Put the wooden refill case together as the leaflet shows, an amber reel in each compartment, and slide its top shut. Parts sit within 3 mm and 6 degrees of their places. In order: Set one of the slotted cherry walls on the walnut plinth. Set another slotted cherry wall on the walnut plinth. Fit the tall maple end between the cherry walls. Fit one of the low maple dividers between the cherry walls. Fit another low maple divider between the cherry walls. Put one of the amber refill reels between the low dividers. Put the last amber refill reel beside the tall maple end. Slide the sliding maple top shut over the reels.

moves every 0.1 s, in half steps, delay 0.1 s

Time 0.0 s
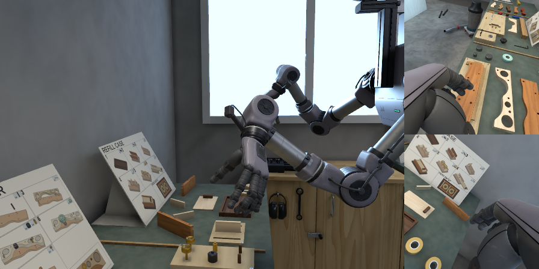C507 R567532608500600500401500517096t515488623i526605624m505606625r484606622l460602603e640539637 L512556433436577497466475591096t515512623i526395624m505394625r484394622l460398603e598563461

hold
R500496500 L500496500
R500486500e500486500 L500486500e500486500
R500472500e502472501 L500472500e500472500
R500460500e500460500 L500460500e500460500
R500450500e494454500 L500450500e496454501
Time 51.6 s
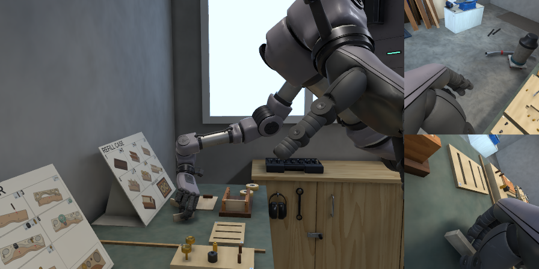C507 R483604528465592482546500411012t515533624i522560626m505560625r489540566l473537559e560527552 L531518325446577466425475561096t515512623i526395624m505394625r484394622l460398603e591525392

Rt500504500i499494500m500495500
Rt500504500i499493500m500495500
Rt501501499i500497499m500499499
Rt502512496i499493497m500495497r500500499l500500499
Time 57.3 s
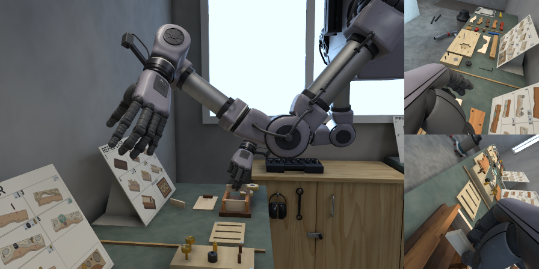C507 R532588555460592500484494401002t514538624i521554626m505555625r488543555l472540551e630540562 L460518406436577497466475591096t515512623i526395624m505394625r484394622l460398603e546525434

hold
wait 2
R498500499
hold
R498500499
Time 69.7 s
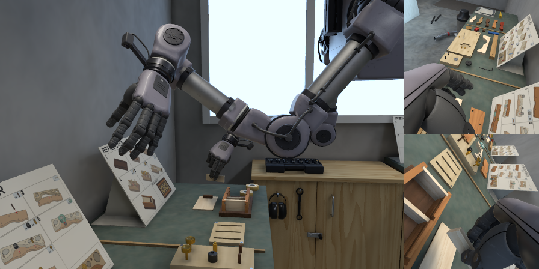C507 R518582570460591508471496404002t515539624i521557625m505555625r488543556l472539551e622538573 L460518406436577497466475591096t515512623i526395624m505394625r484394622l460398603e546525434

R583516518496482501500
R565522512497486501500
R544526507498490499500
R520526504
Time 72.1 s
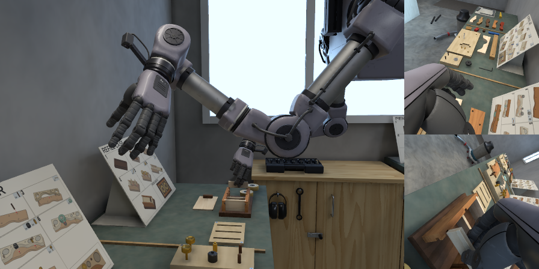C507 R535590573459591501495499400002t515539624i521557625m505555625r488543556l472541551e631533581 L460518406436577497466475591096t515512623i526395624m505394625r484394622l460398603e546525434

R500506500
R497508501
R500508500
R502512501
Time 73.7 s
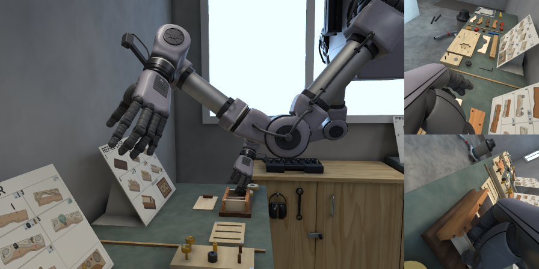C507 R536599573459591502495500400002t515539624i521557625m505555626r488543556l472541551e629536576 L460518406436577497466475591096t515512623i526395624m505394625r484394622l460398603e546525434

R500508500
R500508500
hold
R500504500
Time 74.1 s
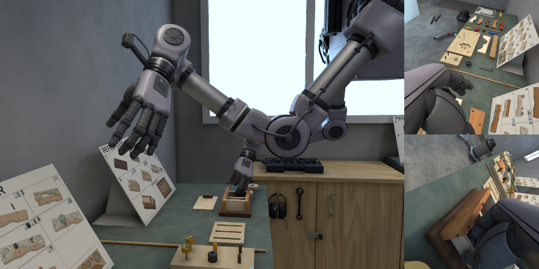C507 R536600573459591502495500400002t515539624i521557625m505555626r488543556l472541551e629536576 L460518406436577497466475591096t515512623i526395624m505394625r484394622l460398603e546525434

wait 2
Rt503521491i499487495m500488494
Rt501507497i500496498m500496498
Rt500499500i500501500m500501500
hold
Ri500501500m500501500
Rt500500499i500501500m500501500
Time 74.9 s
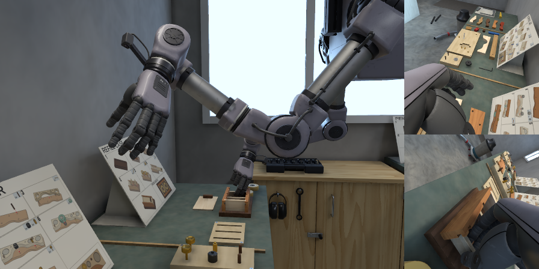C507 R536601573459591502495500400006t515536624i521559625m505557626r488543556l472541551e629536576 L460518406436577497466475591096t515512623i526395624m505394625r484394622l460398603e546525434

Rt500498500i500503500m500503500
Rt500494500i501506500m500508499r500499503l500499502
Rm500506499r500499505l501498505
Ri500503500r500499505l501497505
R499498502t500499500i500499500r500499505l501498506
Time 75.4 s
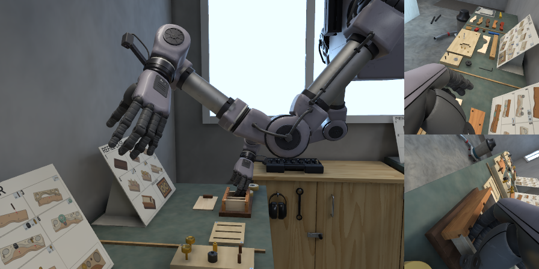C507 R536601573459591502495500400017t515531624i522564625m505563625r488542560l473539554e629536576 L460518406436577497466475591096t515512623i526395624m505394625r484394622l460398603e546525434

R500486500r500499505
R500470500i500499500r500498504l500500503
R500458500
R500454500
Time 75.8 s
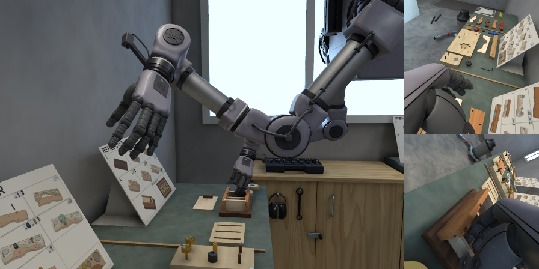C507 R536597573459591502495500400017t515531624i522563625m505563625r489540565l473537559e630535578 L460518406436577497466475591096t515512623i526395624m505394625r484394622l460398603e546525434

R500460500
R500470500
R500484500
hold
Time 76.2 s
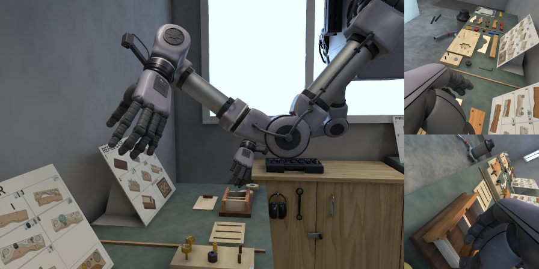C507 R536589573459591502495500400017t515531624i522563625m505563625r489540566l473538559e632533581 L460518406436577497466475591096t515512623i526395624m505394625r484394622l460398603e546525434

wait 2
Rt500499501i500502501m500499500
Rt500490502i501512503m500493496
Rt500475503i503526503m500482477
Rt500465500i503532500m500481460
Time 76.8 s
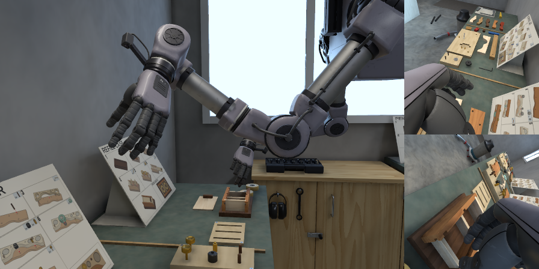C507 R536589573459591502495500400024t515526626i522570627m505559622r489540566l473538559e632533581 L460518406436577497466475591096t515512623i526395624m505394625r484394622l460398603e546525434

Rt500467496i503530496m500489458
Rm500498476
Rm500499491
Rm500500495
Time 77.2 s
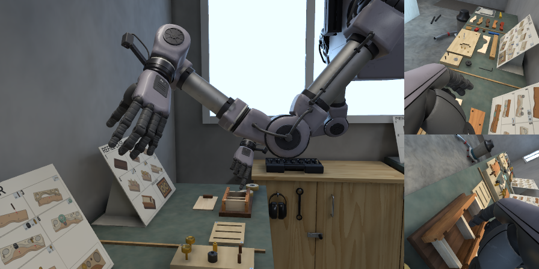C507 R536589573459591502495500400069t515490623i526604625m505544578r489540566l473538559e632533581 L460518406436577497466475591096t515512623i526395624m505394625r484394622l460398603e546525434

hold
hold
hold
R507498519498496499500t500509502i499493502
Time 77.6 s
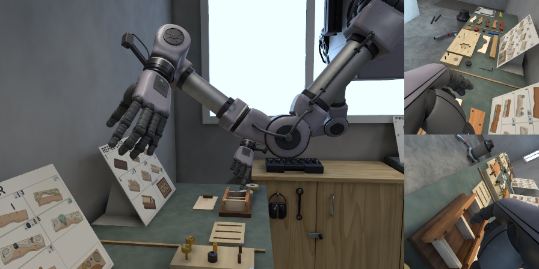C507 R536589573459591502495500400071t515488623i526605624m505543574r489540566l473538559e632533581 L460518406436577497466475591096t515512623i526395624m505394625r484394622l460398603e546525434

R515498538498494499500t500513502i499489502
R524498564496492499500t501515501i499487501
R530500577495488496500t500513500i499489500
R536498593495484496500t500511500i499491499
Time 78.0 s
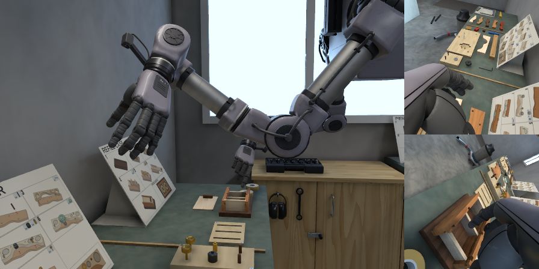C507 R539589582460591498499498400051t515502624i525592626m505543574r489540566l473538559e632525593 L460518406436577497466475591096t515512623i526395624m505394625r484394622l460398603e546525434

R539498602493482496500t500510500i499491500
R542500607493480496500t500511500i499490500
R540502605493480496500t500511500i499489500
R535504589495484496500t500509500i499489500
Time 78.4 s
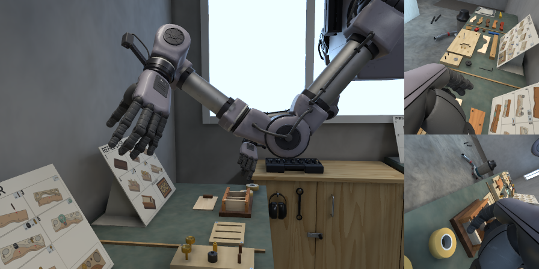C507 R547589603463592489513493401032t515515624i524581626m505543574r489540566l473538559e627516605 L460518406436577497466475591096t515512623i526395624m505394625r484394622l460398603e546525434

R530508572497488497500t500507500i499489500
R521514553499492497500t500507500i499489500
R514516536499496497500t500507500i500494500
R505512516t500503500i500495500
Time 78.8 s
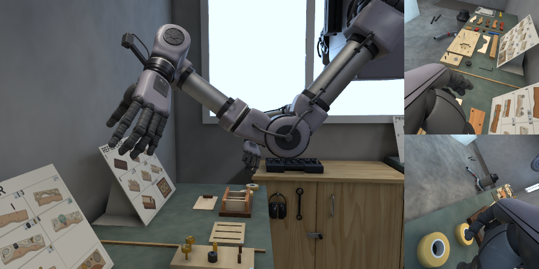C507 R553591616465592483520490403016t515524624i522567626m505543574r489540566l473538559e621515606 L460518406436577497466475591096t515512623i526395624m505394625r484394622l460398603e546525434

R503504505t500503500
Rt500503499i499494499
Rt500501500i500499500
R500502500t500501500i500501500
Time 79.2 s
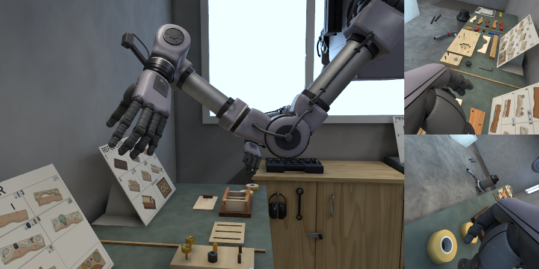C507 R553592618466592483520490403009t515529624i522562625m505543574r489540566l473538559e620515606 L460518406436577497466475591096t515512623i526395624m505394625r484394622l460398603e546525434

R500516500
R501530498
R501540498
R500540500502502501500
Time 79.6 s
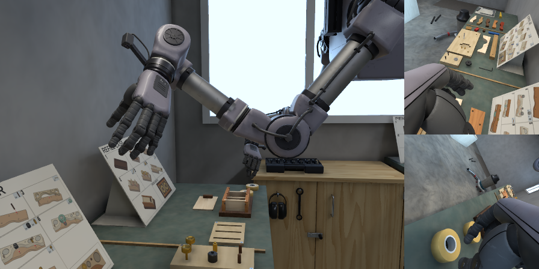C507 R553596617466592483520490403010t515529624i522564626m505543574r489540566l473538559e617518604 L460518406436577497466475591096t515512623i526395624m505394625r484394622l460398603e546525434

R500534500
R500528500
R500524500
R500518500
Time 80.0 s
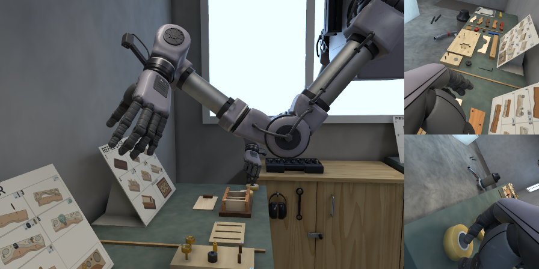C507 R553602618465592484519490402010t515529624i522564626m505543574r489540566l473538559e613521601 L460518406436577497466475591096t515512623i526395624m505394625r484394622l460398603e546525434

R500512500
hold
R500500500
hold
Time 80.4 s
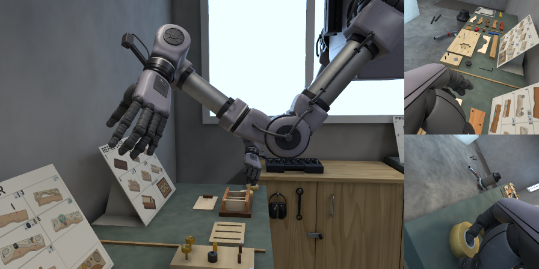C507 R553604618465592484519491402010t515529624i522564626m505543574r489540566l473538559e611521600 L460518406436577497466475591096t515512623i526395624m505394625r484394622l460398603e546525434

Rt500501500i500498500
Rt500505500i500494500
hold
Rt500505500i500494500
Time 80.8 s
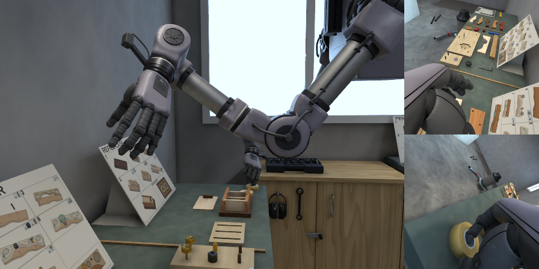C507 R553604617466593484519491402006t515531624i522561626m505543574r489540566l473538559e612521600 L460518406436577497466475591096t515512623i526395624m505394625r484394622l460398603e546525434

Rt500499500i500496500
Rt500505499i499494498
Rt501510497i499489496m500500497r500501498l500500498
Rt502516495i499487494r500500497
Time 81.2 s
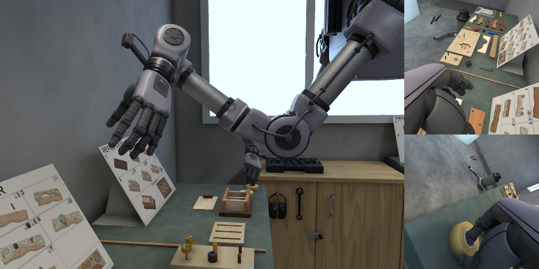C507 R554604617466593484519491402004t515532625i521558626m505543574r489540566l473538559e612521600 L460518406436577497466475591096t515512623i526395624m505394625r484394622l460398603e546525434

R500498500m500500497l500500497
R500484500t503516495i499486494m500500497r500500497
R500466500502498501500m500500497r500500497l500500498
R497446495504496501500t503514496m500500497l500500498
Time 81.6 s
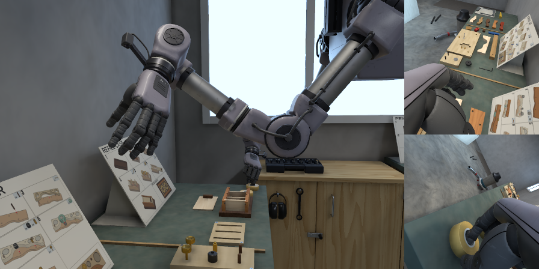C507 R553602617466593484520491402002t514534624i521557625m505544570r489540562l473538556e615520602 L460518406436577497466475591096t515512623i526395624m505394625r484394622l460398603e546525434

R493434487504496501500m500500497r500500497l500500498
R487426469504494501500
R478424451505492504500m500500497r500501497l500501498
R470438430507492504500
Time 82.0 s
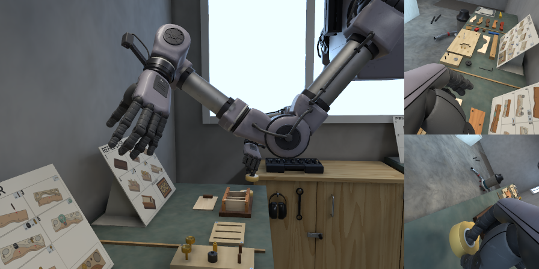C507 R552589613465593487523495403002t514534624i521557625m505544566r489540559l473538554e625514607 L460518406436577497466475591096t515512623i526395624m505394625r484394622l460398603e546525434

R465454418506492506500m500500497l500501498
R460472406506490506500m500501498r500501499
R458486405507490504500
R456494400506490506500m500501499r500501499l500501499
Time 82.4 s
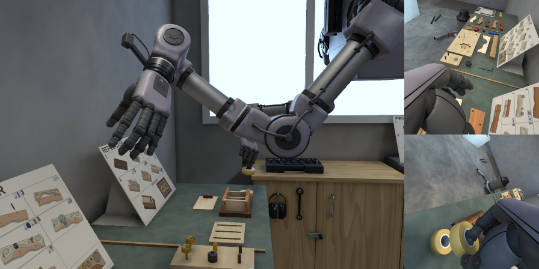C507 R544580596463592490530501404002t514534624i521557625m505544563r488541557l473539552e627519602 L460518406436577497466475591096t515512623i526395624m505394625r484394622l460398603e546525434

R457502405506492506500
R460506408506492506500
R462510415505494504500
R468514427503494503500
